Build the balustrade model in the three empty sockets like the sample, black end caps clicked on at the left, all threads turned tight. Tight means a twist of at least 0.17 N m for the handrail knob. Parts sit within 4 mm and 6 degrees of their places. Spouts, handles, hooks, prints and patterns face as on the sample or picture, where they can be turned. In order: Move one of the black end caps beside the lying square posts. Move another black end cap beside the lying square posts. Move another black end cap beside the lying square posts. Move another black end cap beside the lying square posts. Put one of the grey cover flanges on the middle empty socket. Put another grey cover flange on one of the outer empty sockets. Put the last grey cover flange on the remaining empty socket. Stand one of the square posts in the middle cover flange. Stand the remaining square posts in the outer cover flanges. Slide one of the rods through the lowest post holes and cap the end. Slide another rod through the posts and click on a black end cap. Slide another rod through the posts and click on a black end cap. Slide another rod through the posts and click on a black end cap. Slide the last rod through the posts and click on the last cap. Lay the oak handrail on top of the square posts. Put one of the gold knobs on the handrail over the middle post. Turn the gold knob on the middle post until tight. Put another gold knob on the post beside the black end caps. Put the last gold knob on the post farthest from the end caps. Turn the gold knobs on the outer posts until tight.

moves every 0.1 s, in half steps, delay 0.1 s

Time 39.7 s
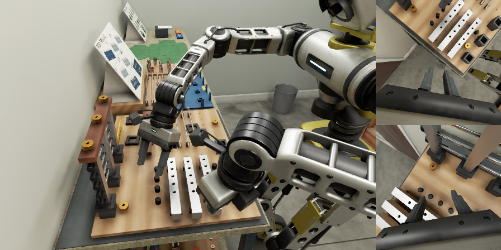C535 R472618378472588463423502564061e523554459 L515599330486595527583496556024e589553287

R471472588503538494500
R471474588503538494500
R471480588505538495500e505470536
R470492584505538495500
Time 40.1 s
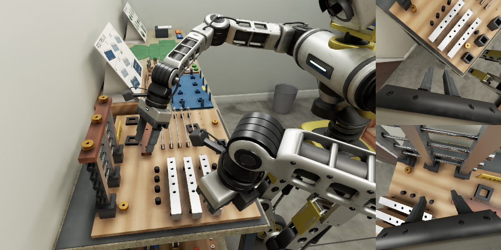C535 R466612396467591474444503583061e523547470 L515599330486595527583496556024e589553287

R467504577505538495500
R464522572503538494500
R460536568503538494500
R461548564505536495500
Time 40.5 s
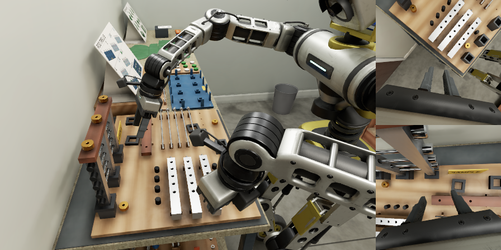C535 R459613413464593487470502595061e524545474 L516599330486595527583496556024e589553287

R463552554505534497500
R472542539503526496500
R481528527502518498500
R491512513
